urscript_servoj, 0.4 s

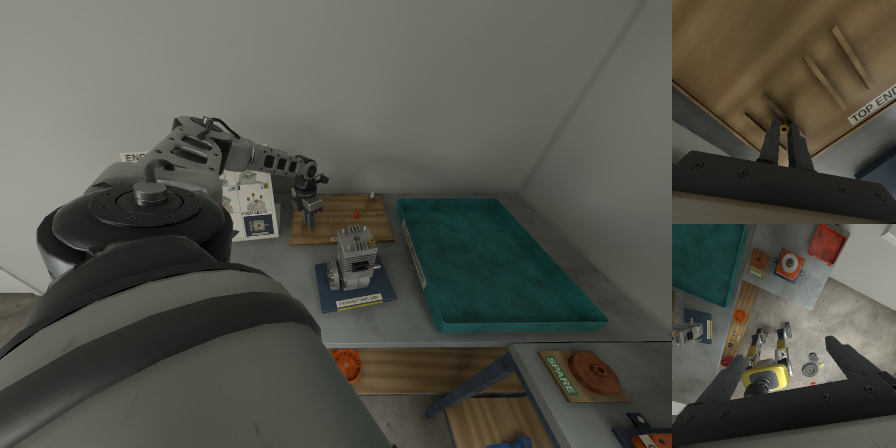R joints 159 38 -121 91 -39 107 -135, 346 -208 541, 0 0 -100, 0 -100 0, 110. L joints 69 77 -102 65 100 -59 -14, 366 585 33, 0 0 -100, 0 -100 0, 12. Torso joints 470. Base. Head 53 42. Camera 90 67 550, 45 59 -67, 80 -60 0
servoj([2.7785, 0.6630, -2.1204, 1.5834, -0.6842, 1.8705, -2.3503]) # right
rq_move(0) # right
servoj([1.2039, 1.3392, -1.7784, 1.1403, 1.7450, -1.0241, -0.2411]) # left
rq_move(227) # left
set_torso([0.470])
set_base([0.000, 0.000, 0.0000])
set_head([0.9238, 0.7341])

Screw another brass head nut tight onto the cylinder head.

servoj([1.3256, 1.4597, -1.7046, 1.3297, 1.6366, -1.1962, 0.1148]) # left
rq_move(238) # left
